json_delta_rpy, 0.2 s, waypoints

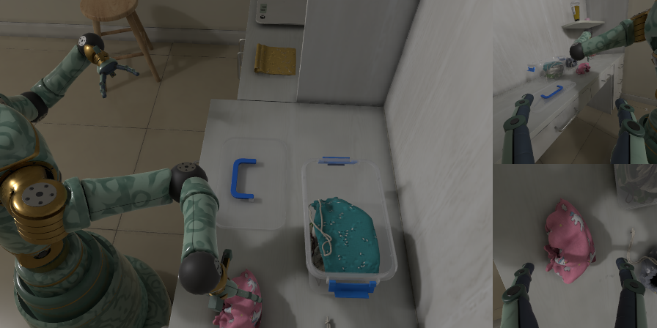R 256 -479 112, 29 -9 -95, 59 -77 25, 83, tips 0 -50 96, 0 49 97. L 371 117 178, -8 -99 -8, -97 10 -23, 83, tips 0 50 96, 0 -49 97. Camera 93 -721 915, 38 47 -80, 76 -65 -1

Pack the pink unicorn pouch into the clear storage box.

{"right": {"position": {"x": 7.1, "y": 0.6, "z": -70.0}, "rotation": {"roll": 0.4, "pitch": -0.2, "yaw": -0.3}, "thumb": {"thumb_x": 0.0, "thumb_y": 0.1, "thumb_z": 0.0}, "index": {"index_x": 0.0, "index_y": -1.1, "index_z": -0.4}}, "left": {"position": {"x": 0.0, "y": 0.8, "z": 0.0}, "rotation": {"roll": 0.0, "pitch": -0.1, "yaw": 0.0}}}
